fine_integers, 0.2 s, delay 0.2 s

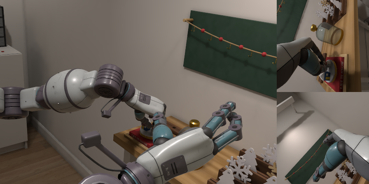R 741 -206 317, 65 75 12, 70 -65 30, 119, tips 21 -14 152, 30 130 154, 6 130 155. L 882 187 81, 42 38 -82, -80 58 -15, 7, tips 21 -40 153, 23 -78 155, 9 -56 79. Camera 409 -632 557, 41 84 -35, 91 -41 8
74109,-20577,31701,-15403,-10225,-20122,11900,2127,-1355,15192,2995,12956,15361,573,13024,15452,88199,18668,8052,-12111,22422,1847,652,2129,-4017,15299,2348,-7850,15503,903,-5568,7884

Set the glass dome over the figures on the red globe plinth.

74118,-20560,31689,-15400,-10220,-20118,11900,2125,-1353,15192,2996,12954,15362,572,13023,15453,88346,18357,12686,-12776,22360,1990,2880,2124,-2385,15302,2176,-9321,15401,904,-5589,8739
